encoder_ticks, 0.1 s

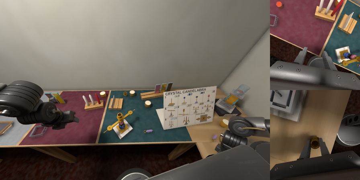R joints 73 93 -126 125 -62 -24 103, 100 -535 855, -30 -9 -95, -27 96 0, 28. L joints 112 39 -116 137 -71 -17 5, 456 260 1055, 34 0 -94, 0 -100 0, 52. Torso joints 820. Base. Camera 131 -21 1521, 71 -18 -68, -25 -97 0
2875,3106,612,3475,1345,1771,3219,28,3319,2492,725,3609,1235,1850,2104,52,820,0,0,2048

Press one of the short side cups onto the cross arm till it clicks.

2875,3106,612,3475,1345,1771,3219,0,3319,2492,725,3609,1235,1850,2104,52,820,0,0,2048
